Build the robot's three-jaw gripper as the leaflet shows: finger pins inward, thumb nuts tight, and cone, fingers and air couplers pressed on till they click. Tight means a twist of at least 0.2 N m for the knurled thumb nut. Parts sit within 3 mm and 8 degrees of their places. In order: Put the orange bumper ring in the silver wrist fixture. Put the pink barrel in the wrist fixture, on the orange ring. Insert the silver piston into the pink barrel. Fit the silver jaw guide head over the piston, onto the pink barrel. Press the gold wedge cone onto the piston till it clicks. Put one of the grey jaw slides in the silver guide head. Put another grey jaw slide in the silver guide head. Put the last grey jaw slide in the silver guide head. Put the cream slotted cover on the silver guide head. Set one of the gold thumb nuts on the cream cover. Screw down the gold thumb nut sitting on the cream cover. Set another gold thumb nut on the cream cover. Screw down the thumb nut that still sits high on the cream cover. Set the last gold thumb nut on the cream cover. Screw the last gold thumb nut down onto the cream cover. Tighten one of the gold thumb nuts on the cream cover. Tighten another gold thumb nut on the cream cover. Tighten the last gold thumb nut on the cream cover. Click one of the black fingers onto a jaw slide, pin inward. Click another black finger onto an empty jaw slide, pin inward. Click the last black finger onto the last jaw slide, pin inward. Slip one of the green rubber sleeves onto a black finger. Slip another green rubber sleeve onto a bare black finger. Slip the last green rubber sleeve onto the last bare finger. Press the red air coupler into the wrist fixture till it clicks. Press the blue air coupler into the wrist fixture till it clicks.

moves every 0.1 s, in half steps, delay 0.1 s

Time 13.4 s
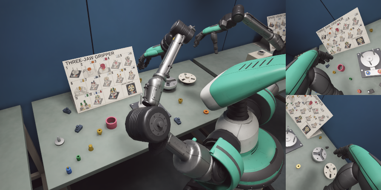C538 R581625498501600500423500564096t515488623i521606624m504606625r487607622l472604602e672619472 L512617432499600500576501436096t515512623i521394624m504394625r487393622l472396602e502607345

hold
Rm500498500
Ri498500500m500481499r500489501l500498501
Ri496500500m500456485r500458494l502476507
Ri495500500m502446462r502437467l506446496
Rm502461457r503451448l507440468
Ri498500500m502484470r502479458l505463455
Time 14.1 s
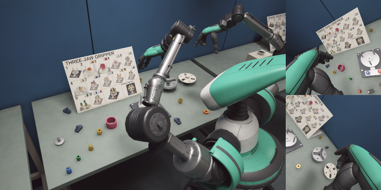C538 R581625498501600500423500564076t515488623i517605624m505552598r489549601l476561605e672619472 L512617432499600500576501436096t515512623i521394624m504394625r487393622l472396602e502607345

Rl501490466
Rm500499494
Rm500500496r500500498l500502495
Rm500500497r500500498l500501497 Lm500502500
Rr500500498l501500498 Li498500500m500519499r500511501l500502501
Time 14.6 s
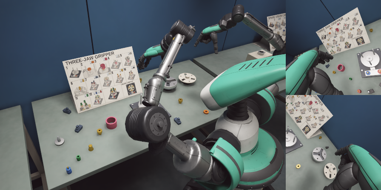C538 R581625498501600500423500564072t515488623i515606624m506544575r490540570l478539561e672619472 L512617432499600500576501436096t515512623i521394624m504394625r487393622l472396602e502607345

Rr500500498 Li496500500m500544485r500542494l502524507
Rr500500498 Li495500500m501554462r502563467l506554496
Lm502539457r503549448l507560468
Rr500501499 Li498500500m502516470l505537455
Lm501504488l501510466
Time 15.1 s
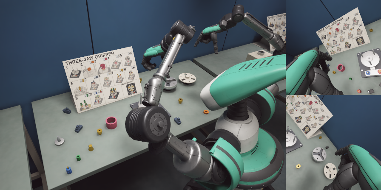C538 R581625498501600500423500564072t515488623i515606624m506544574r490539567l479539560e672619472 L512617432499600500576501436073t515512623i516396624m505452590r489458589l477452596e502607345

Lm500501494l500500486
Li500501500m500500496r500500495l500499494
R497506495500494500500t500506502i500495502 L494508502500502500500t500494502i500506502m500500497
R494516490500482500500t500511502i500489502 L483522504500506500500t500489501i500511501
R490534480500468500500t500511501i500489501 L467542507500512500500t500489501i500508501
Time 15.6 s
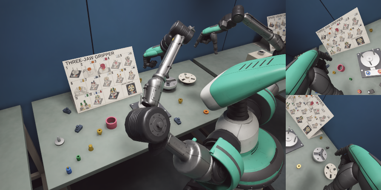C538 R581626497501600501421500562068t515491624i515602625m506544574r490540567l479539560e672620472 L511619432499600500576501435067t515509624i515398625m506456575r490460566l479461560e501607345

R484550472500452500500t500511500i500488500 L450558511500516500500t500490500i500504500
R483560466500442500500t500509499i500490499 L441574512500520500500t500496500i500504500
R483564466500436500500t500510500i500489500 L438580514500522500500t500496500i500505500e465552475
R487568465499436498500t500511500i500488500 L436582515500522500500t500484500i500518500m500500497r500499498l500499498e469550475
R493568467497436499500t500511500i500495500 L435582513502522499500t500499500i500501500m500500499r500499500l501500500e472552475
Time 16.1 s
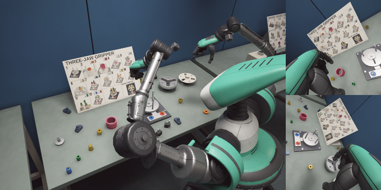C538 R577640489501600501402501519040t515508625i515583625m506544574r490540567l479539560e672634481 L497636435499600500564500423048t515496625i515410626m506456574r490460566l479461560e493618340

R497568469498434501500t500508500i500495500 L437584512502522499500m500500501
R498568471500434500500t500502500 L437584512501522502500r500500501l500500501
R502568473500436500500t500502500 L438584514501522502500m500500501
R506568472499436498500t500507499i500492499m500500499r500500499l500500499 L438584514500522500500
R510568475499434498500t500501500i500499500m500499500 L439584513502520499500e486544493
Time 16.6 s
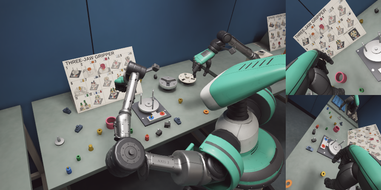C538 R576658481500600501408501461027t515518625i515576625m506544574r490540567l479539560e668651489 L480658439499600500547500412048t515496625i515410626m506456574r490460566l479461560e486631336

R514568477500434500500m500500501 L439584513503520501500e488540496
R518570479498436501500m500500501 L441586512503520501500e489538498
R520570480500436500500l500500501 L444588512500520500500e491538504
R524570482500436500500 L448588512500518500500e490538511
R527570483500434500500 L453584511501516502500e491536513
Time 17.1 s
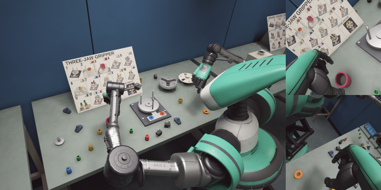C538 R580676475500600501445501416026t515518625i516575625m506543575r490540566l479539559e666661491 L465681443499600499530500405048t515496625i515410626m506456574r490460566l479461560e483642336

R531572485500434500500e507464496 L465572508503512501500e491530508
R535574487502436499500e505450497 L479554504503508501500
R536574486500438500500 L489530502
R538572490500440500500 L497512499
R532564494500450500500
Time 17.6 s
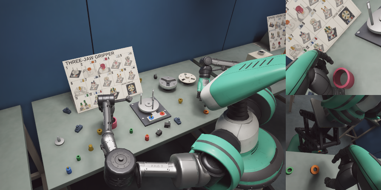C538 R589695471500600500500500400026t515518625i516575625m506543575r490540566l479539560e667655491 L458696444499600501522501402048t515496625i515410626m506456574r490460566l479461560e482649338

R524548496500464500500
R514530496500480500500
R506512498
hold
hold
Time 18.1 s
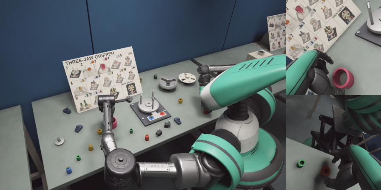C538 R593704471500600500523500403026t515518625i516575625m506543575r490540566l479539560e666651491 L458696444499600501522501402048t515496625i515410626m506456574r490460566l479461560e482649338

R500500500
R503510501502500499500
R506520501501500497500
R504526500
R500524500
R500514500
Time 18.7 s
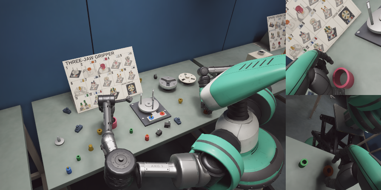C538 R594708471501600500523500403026t515518625i516575625m506543575r490540566l479539560e666652491 L458696444499600501522501402048t515496625i515410626m506456574r490460566l479461560e482649338

R500504500
hold
Rt500504500i500498500
Rt500506500i500495500
Rt500506500
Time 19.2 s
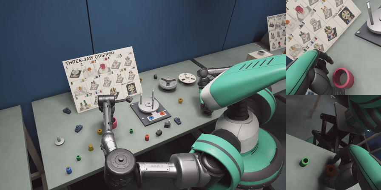C538 R594710471501600500523500403025t515519625i516575625m506543575r490540566l479539560e665651491 L458696444499600501522501402048t515496625i515410626m506456574r490460566l479461560e482649338

Rt500505500i500495500
Rt500505500i500495500
Rt500505500i500495500
Rt500501500i500499500
Rt500505499i500495499m500500499l500500499
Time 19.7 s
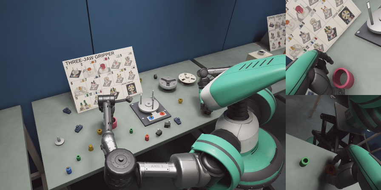C538 R594710471501600500523500403015t515527625i516568626m506543575r490540566l479539560e665651491 L458696444499600501522501402048t515496625i515410626m506456574r490460566l479461560e482649338

Rt501509497i501491497m500500497r500500497l501500497
Rt501512497i501489497
Rm500500497r500500497l501501497
Ri501489497m500500497r500500497l501501497
Rm500500497
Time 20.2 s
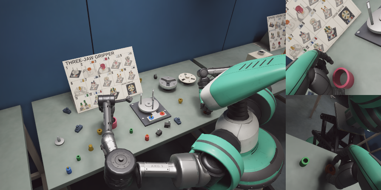C538 R594710471501600500523500403012t515528624i516567625m506544571r490540562l479539556e665651491 L458696444499600501522501402048t515496625i515410626m506456574r490460566l479461560e482649338

Rt501511497m500500497r500500497l500500498
hold
R500496500m500500497r500501497l500500498
R496480500
R488462500500502500500m500500497l500501498
R465446501500512500500
